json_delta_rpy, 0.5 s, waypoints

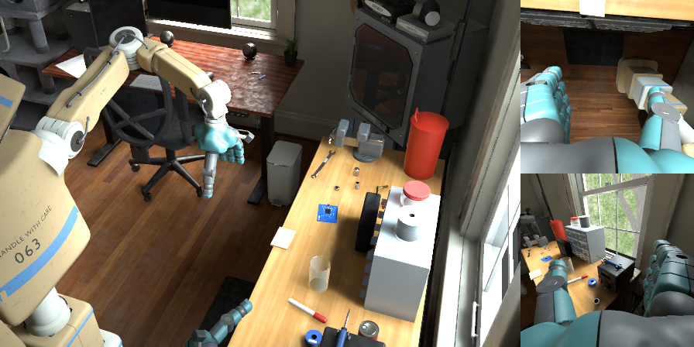R 666 -50 259, 71 70 -7, 70 -72 -6, 156, tips 0 -96 181, 43 93 184, 14 93 184, -14 93 184, -43 93 184. L 349 456 279, 0 -3 -100, 7 -100 3, 156, tips 0 95 181, 43 -92 184, 14 -92 184, -14 -92 184, -43 -92 184. Camera 906 -701 1306, -26 73 -63, 94 34 -1

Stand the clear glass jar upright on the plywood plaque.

{"right": {"position": {"x": 0.1, "y": 0.2, "z": 0.0}, "rotation": {"roll": 0.0, "pitch": 0.0, "yaw": -0.1}, "index": {"index_x": 0.0, "index_y": -0.1, "index_z": 0.0}, "middle": {"middle_x": 0.0, "middle_y": -0.1, "middle_z": 0.0}, "ring": {"ring_x": 0.0, "ring_y": -0.1, "ring_z": 0.0}, "little": {"little_x": 0.0, "little_y": -0.1, "little_z": 0.0}}, "left": {"position": {"x": 35.7, "y": -0.8, "z": -28.2}, "rotation": {"roll": -16.7, "pitch": 0.6, "yaw": 26.4}, "grip": 0.77, "thumb": {"thumb_x": 0.0, "thumb_y": -20.3, "thumb_z": 0.6}, "index": {"index_x": 0.0, "index_y": 22.9, "index_z": 0.2}, "middle": {"middle_x": 0.0, "middle_y": 22.9, "middle_z": 0.2}, "ring": {"ring_x": 0.0, "ring_y": 22.9, "ring_z": 0.2}, "little": {"little_x": 0.0, "little_y": 22.9, "little_z": 0.2}}}
